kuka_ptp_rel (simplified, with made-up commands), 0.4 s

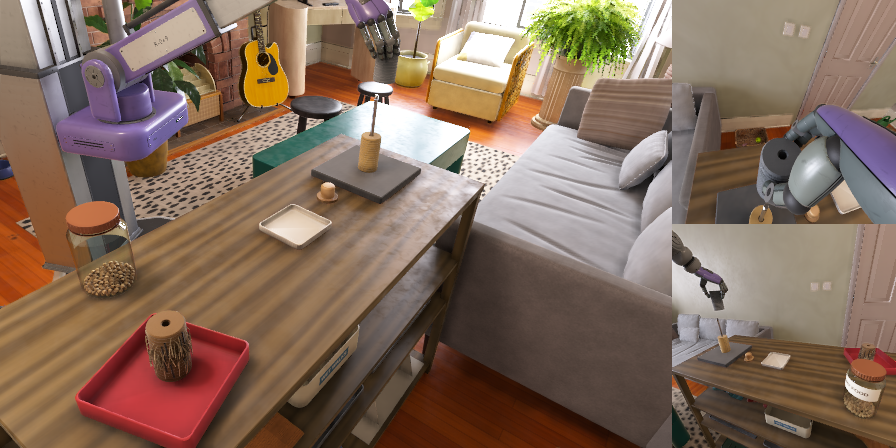R joints 4 119 190 -18 -79 60, 768 -97 326, 37 22 -90, 52 -86 0, 44, tips 15 16 122, 21 74 123, 4 74 123, -13 69 120, -28 70 108. Torso joints 414. Base. Camera 841 -1162 568, -12 82 -56, 98 19 7

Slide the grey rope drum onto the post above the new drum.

PTP_REL {A1 -1.43, A2 -1.13, A3 -21.1, A4 -2.09, A5 0.35, A6 2.75}
GRIP(28.9)
